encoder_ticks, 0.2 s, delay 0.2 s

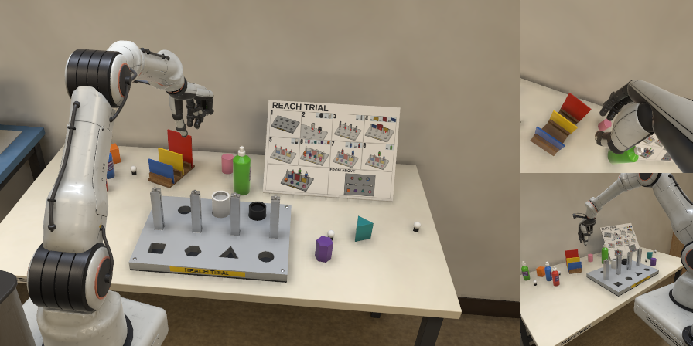R joints -11 35 80 -30 31 24, 825 127 970, 6 0 -100, 99 -9 6, 36, tips 21 37 177, 34 95 178, 8 95 178, -14 57 94, -30 55 85. Torso joints 505. Base. Camera -450 -491 1736, 80 24 -56, 30 -95 2
1926,2448,2958,1705,2406,2325,36,21,37,177,34,95,178,8,95,178,-14,57,94,-30,55,85,505,0,0,2048

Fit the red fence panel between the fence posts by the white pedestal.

1868,2602,2735,1593,2512,2431,37,21,37,177,34,94,178,8,96,178,-15,57,93,-30,55,85,505,0,0,2048
